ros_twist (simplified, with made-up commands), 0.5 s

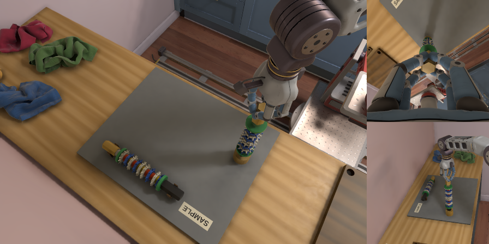R 724 -341 329, 0 0 -100, -60 -80 0, 0, tips 19 -4 147, 18 9 146, -18 9 147, -18 -7 146. Base. Camera 1076 -303 853, -37 -30 -88, -57 82 -4

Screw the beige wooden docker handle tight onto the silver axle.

twist: {linear: {x: 0.000, y: 0.000, z: -0.001}, angular: {x: 0.00, y: -0.01, z: -0.53}}
gripper: {position: 0.000}
thumb: {thumb_x: 0.000, thumb_y: 0.000, thumb_z: 0.000}
index: {index_x: 0.000, index_y: 0.000, index_z: 0.000}
middle: {middle_x: 0.000, middle_y: 0.000, middle_z: 0.000}
ring: {ring_x: 0.000, ring_y: 0.000, ring_z: 0.000}
cmd_vel: {linear: {x: 0.000, y: 0.000}, angular: {z: 0.000}}
